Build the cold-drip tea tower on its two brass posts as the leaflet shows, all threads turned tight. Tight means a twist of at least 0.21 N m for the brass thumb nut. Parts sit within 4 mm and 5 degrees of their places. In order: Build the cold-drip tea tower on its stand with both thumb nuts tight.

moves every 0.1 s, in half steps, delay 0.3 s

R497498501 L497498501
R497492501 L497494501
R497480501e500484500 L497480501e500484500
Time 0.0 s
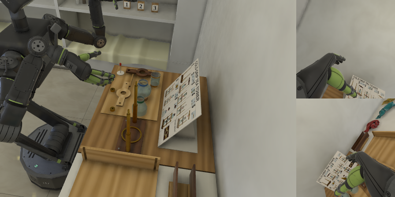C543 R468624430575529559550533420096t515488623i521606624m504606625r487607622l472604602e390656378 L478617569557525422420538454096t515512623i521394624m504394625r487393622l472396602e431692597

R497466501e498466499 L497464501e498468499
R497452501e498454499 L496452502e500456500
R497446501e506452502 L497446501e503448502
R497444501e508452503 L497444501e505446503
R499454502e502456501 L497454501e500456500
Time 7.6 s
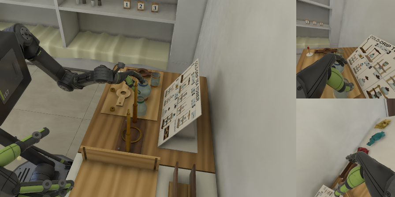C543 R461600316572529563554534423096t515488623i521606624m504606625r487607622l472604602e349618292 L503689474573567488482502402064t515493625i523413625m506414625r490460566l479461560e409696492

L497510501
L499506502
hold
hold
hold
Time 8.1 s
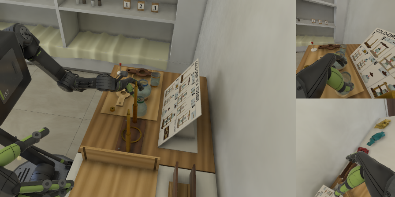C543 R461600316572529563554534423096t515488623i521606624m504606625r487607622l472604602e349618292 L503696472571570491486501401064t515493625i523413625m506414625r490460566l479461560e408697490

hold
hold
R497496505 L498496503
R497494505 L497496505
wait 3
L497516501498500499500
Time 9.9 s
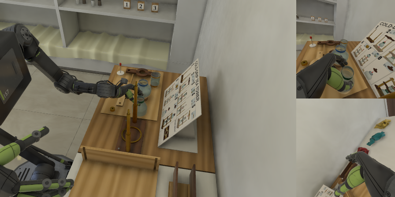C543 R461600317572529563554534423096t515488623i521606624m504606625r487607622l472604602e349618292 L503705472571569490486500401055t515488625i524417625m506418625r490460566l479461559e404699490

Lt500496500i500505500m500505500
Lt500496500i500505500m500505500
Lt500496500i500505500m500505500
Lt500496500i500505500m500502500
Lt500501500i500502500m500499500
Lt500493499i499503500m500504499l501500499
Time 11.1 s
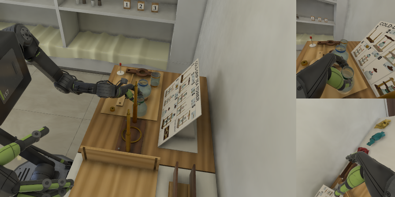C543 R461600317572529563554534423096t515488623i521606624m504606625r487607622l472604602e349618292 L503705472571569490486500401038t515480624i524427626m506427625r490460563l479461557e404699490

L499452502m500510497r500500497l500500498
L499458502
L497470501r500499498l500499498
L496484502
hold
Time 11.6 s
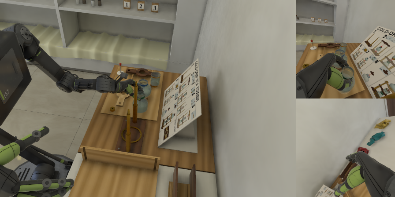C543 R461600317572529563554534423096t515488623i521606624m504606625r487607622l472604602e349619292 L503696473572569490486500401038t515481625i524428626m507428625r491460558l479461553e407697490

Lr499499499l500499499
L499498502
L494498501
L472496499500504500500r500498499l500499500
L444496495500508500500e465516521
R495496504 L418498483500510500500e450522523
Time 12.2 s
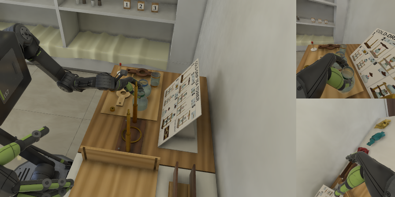C543 R461600317572529563554534423096t515488623i521606624m504606625r487607622l472604602e349619292 L503694473572569490486500401038t515481625i524428626m507428625r490459557l478459551e408697490

R495496504 L406500469500514500500e443524516
L414500445500516500500e453520496
L433500422500516500500e473514476
L466500405499516502500e498508454
L494500397501516503500e519500441
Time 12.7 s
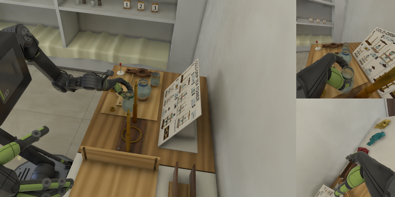C543 R461600317572529563554534423096t515488623i521606624m504606625r487607622l472604602e349619292 L484694467570569483476500403038t515481625i524428626m507428625r490457556l478458551e395702494

L525498402502516501500e534492439
L545496415500514500500e543484444
L555498436497512501500e542482456
L557496455497510501500e539480468
L547496475500508500500
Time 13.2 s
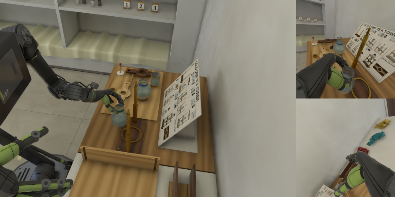C543 R461600316572528563554534423096t515488623i521606624m504606625r487607622l472604602e349619292 L480694443567570474464501407038t515481625i524428626m507428625r490457556l478458551e398702482

L534496488500506500500
L518502497
L504506500
L498506503
L498502503
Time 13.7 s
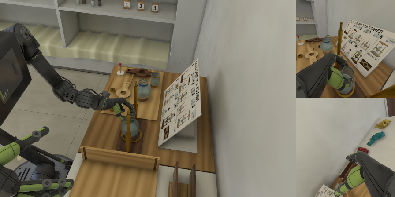C543 R461600317572529563554534423096t515488623i521606624m504606625r487607622l472604602e349619292 L493695430564570469456500410038t515481625i524428626m507428625r490457556l478458551e408698474

hold
hold
hold
L497508501
L497516501
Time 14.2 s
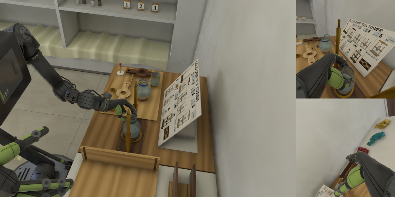C543 R461600317572529563554534423096t515488623i521606624m504606625r487607622l472604602e349619292 L494696430564570468456500410038t515481625i524428626m507428625r490457556l478458551e407698474

L497514501t503479496m499509498
L499506502
L499502502
L499500502
hold
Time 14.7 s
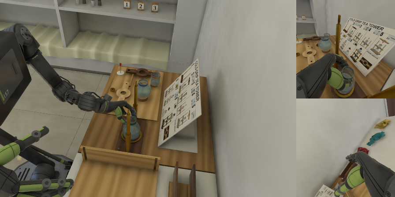C543 R461600317572529563554534423096t515488623i521606624m504606625r487607622l472604602e349619292 L494699430564570468456500410038t516481625i524428626m506428626r490457556l478458551e406699475

hold
hold
L496498502502500501500
L497498501503500502500
L497502501503500502500
L499506502
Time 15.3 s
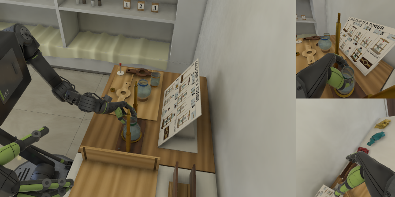C543 R461600317572529563554534423096t515488623i521606624m504606625r487607622l472604602e349619292 L494700430564571469456500410038t516480625i524428626m506428626r490457556l478458551e406699475

L499508502t501480495m500509497
L498508503
L496508502
L497506501
L499504502
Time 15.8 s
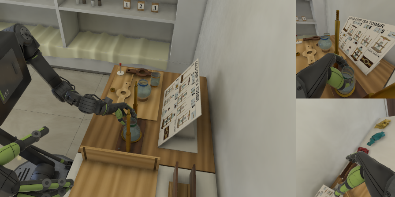C543 R461600317572529563554534423096t515488623i521606624m504606625r487607622l472604602e349619292 L494702430563572470456501410038t516480625i524428626m506428626r490457556l478458551e405699474

L499498502
hold
L499498502
hold
hold
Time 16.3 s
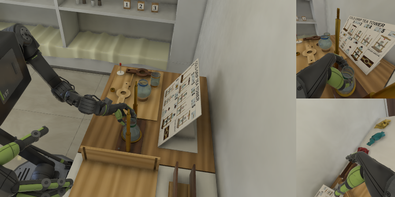C543 R461600317572529563554534423096t515488623i521606624m504606625r487607622l472604602e349619292 L494702430563572470456501410038t516480625i524428626m506428625r490457556l478458551e405699474

hold
Lt500486497i500507498m500506498
Lt500496500i500502500m500502500
Lt500501500i500499500m500499500
Lt500503500i500497500m500497500
Lt500505500i500494500m500494500
Lr500501502l500500503
Lt499501500r500502506l500501504
Lr500501504l501502506
L496494502t499504500i500496500m500495500r500503504
L488474507r500502503l500500502
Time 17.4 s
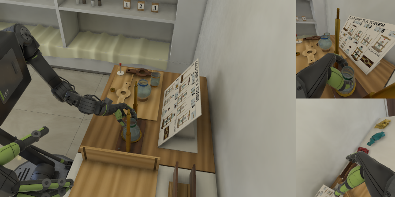C543 R461600317572529563554534423096t515488623i521606624m504606625r487607622l472604602e349619292 L494702430563572470456501410050t516486625i524421626m506422626r490458557l478458553e405699474

L476458516502502501500t500499500i500502500m500502500r500500505l500501502
L455462540505502508500t500491499i499505499m500506499r500499503
L442478565508504514500t500495500i500505500r500499502
L450486587511506516500t500499500i500501500m500501500e487506561
L466490602511504516500t501493499i500504500m500504500r500500499e493500571
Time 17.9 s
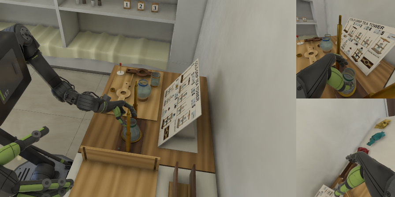C543 R461600317572529563554534423096t515488623i521606624m504606625r487607622l472604602e349619292 L491698431562572470455502411056t515489625i524419626m506418626r490461564l478460558e405699475

L485492609511504516500t500500499i500501500m501500500r500500501e494494572
L498496608509506515500t500493499i500504499m500504499r500500499e495488571
L507500609509504515500t500502500i500501500m500501500r500500501e495486571
L513502610509504515500i500499500e496482569
L518502609508504514500t500503501i500499501m500499501e496478566
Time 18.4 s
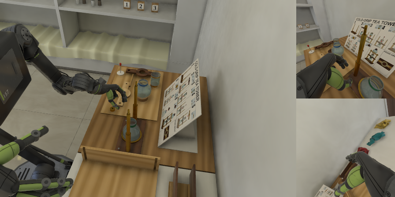C543 R461600317572529563554534423096t515488623i521606624m504606625r487607622l472604602e349619292 L480694458549584475451503413041t515480624i524425625m507424625r490460566l478461559e401700495

L522504607509504513500e496476562
L525506606509504513500e497474557
L528506605509504513500e500472552
L531508605509504513500e502470549
L532512603509504513500e505470544
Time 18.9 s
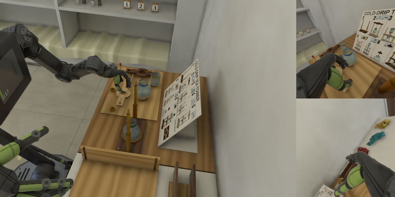C543 R461600317572529563554534423096t515488623i521606624m504606625r487607622l472604602e349619292 L485696487536591480446503416042t515482625i524425626m506425626r490460566l478461559e400694513

L533514604509504513500e509468539
L534514602509504513500e512468534
L535516601509504513500e516466527
L537518599509504513500e522466521
L538518597510504511500
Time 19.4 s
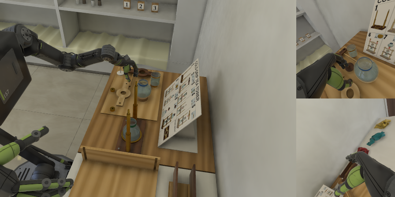C543 R461600317572529563554534423096t515488623i521606624m504606625r487607622l472604602e349619292 L494700516522597487442502418042t515482625i524425626m506425626r490460566l478461559e402685525

L539520596510502511500
L540520594509502513500
L539522588509504513500
L532518577508504510500
L525514561507504507500
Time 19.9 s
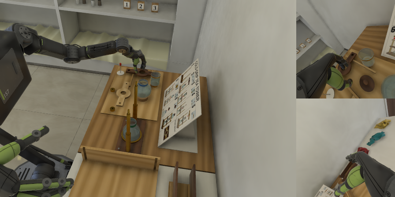C543 R461600317572529563554534423096t515488623i521606624m504606625r487607622l472604602e349619292 L503705541511599493440501420041t515482625i524425626m506425626r490460566l478461559e408677528

L519510545507502504500
L514508530505502503500
L508508514
L501508503
L498506499
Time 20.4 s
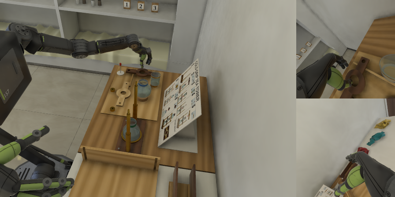C543 R461600317572529563554534423096t515488623i521606624m504606625r487607622l472604602e349619292 L511710561501600499437500422041t515482625i524425626m506425626r490460566l478461559e421666525

L498502499
hold
hold
hold
hold
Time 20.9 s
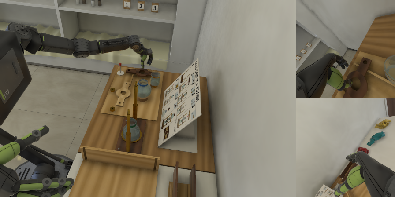C543 R461600317572529563554534423096t515488623i521606624m504606625r487607622l472604602e349619292 L512712563501600500437500422041t515482625i524425626m506425626r490460566l478461559e421666525

hold
L498500499
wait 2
L497500501
L496516502500498500500
L494532501
L494536501503498499500
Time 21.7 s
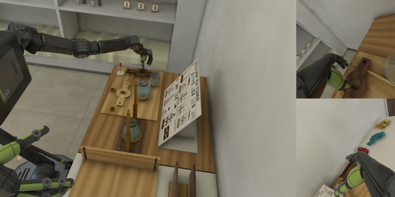C543 R461600317572529563554534423096t515488623i521606624m504606625r487607622l472604602e349619292 L512712562501600500437500422041t515481625i524425626m506425626r490460566l478461559e421666525

L496532502t500498500i500502500m500501500
L497526501t500492499i500505499m500504499r500500499
L497520501t500496500i500503500m500504500r499500500
L497510501t500492499i500505499m500504499r500500499
Lt500501500i500501500m500501500r500500501
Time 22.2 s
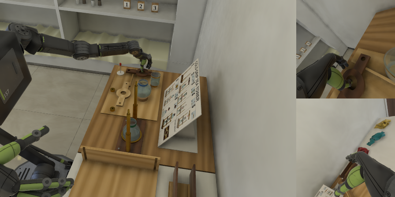C543 R461600317572529563554534423096t515488623i521606624m504606625r487607622l472604602e349619292 L512721563501600501438501421037t515479624i524428626m506427625r490460566l478461559e421668523

Li500499500r500500501
Lt500498500i500504500m500504500r500499500
Lr500500499
Lt500496500i500505500m500505500
Lt500497500i500504500m500504500
Lt500497500i500504500m500504500
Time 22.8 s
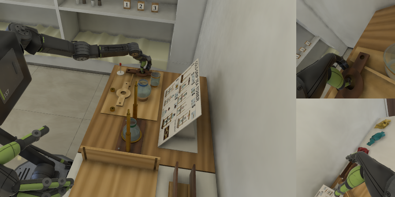C543 R461600317572529563554534423096t515488623i521606624m504606625r487607622l472604602e349619292 L511722563501600501438501421030t515476624i524431625m506431625r490460566l478461559e421669522

Lt500497500i500505500m500504500
Lt500497500i500505500m500504500r500500501
Lt500501500i500499500m500504500
Lm500504500
Lm500505500
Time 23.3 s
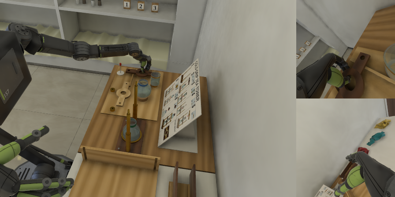C543 R461600317572529563554534423096t515488623i521606624m504606625r487607622l472604602e349619292 L511722563501600501438501421018t515470624i524438626m506438625r490460566l478461559e421669522

Lt500491498i499506498m500503498r500500499
Lt501482495i498511497m500505497r500500497l501499498
Lt502475492i498513496m499508495
L498486499t502478492m499509495r500500497l501499497
L498472499m499510495r500500497
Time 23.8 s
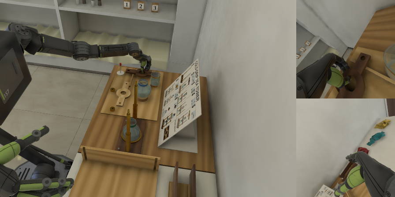C543 R461600317572529563554534423096t515488623i521606624m504606625r487607622l472604602e349619292 L511722563501600501438501421015t515470624i524440625m506442625r490460566l478461559e421669523

L499458502r500500497l500500498
L499452502r500500497l500500498
L499458502
L497470501r500499497l500499498
L497484501
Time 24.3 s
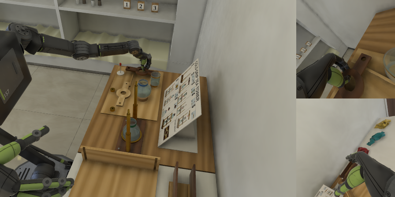C543 R461600317572529563554534423096t515488623i521606624m504606625r487607622l472604602e349619292 L512716563501600501438502421013t515469624i524440625m506442625r490460561l479460555e421668524

hold
Lr500499498l500499498
hold
L498494499
L501472491500506500500r499499499
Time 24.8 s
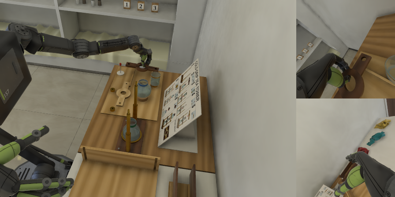C543 R461600317572529563554534423096t515488623i521606624m504606625r487607622l472604602e349619292 L512711563501600501438501421013t515469624i524440625m506442625r490459557l478459552e421667525

L503446481500514500500
L501424465500522500500
L501412451498528499500e493486519
L501414435497530501500
L501418425499530502500
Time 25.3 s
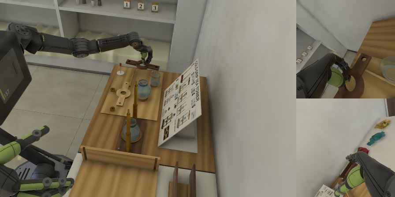C543 R461600317572529563554534423096t515488623i521606624m504606625r487607622l472604602e349619292 L512701558501600501431502428013t515469624i524441625m506442625r490458556l478458551e420666527

L500426417500532500500
L500430415498532499500
L499436409497530501500
L498440406497530501500
L496444405499530502500
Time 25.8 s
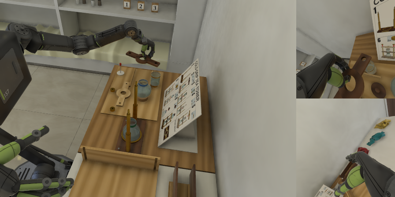C543 R461600317572529563554534423096t515488623i521606624m504606625r487607622l472604602e349618292 L513680538502600500413502451013t515469624i524441625m506442625r490458556l478458551e420663528

L497446404499528502500
L497448404497528501500
L496450402497530501500
L494452401498530499500
L493456403500528500500
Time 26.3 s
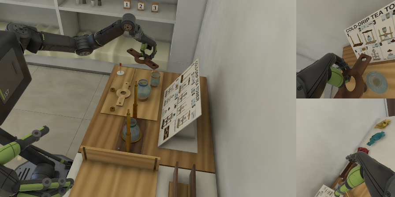C543 R461600317572529563554534423096t515488623i521606624m504606625r487607622l472604602e349618292 L512666511501600499403501476013t515469624i524441625m506442625r490458556l478458551e427660522

L491460402499528502500i498512496m500509496r500499500
L492462400497530501500
L491466399498530499500
L489470398498528499500
L486474396497530501500
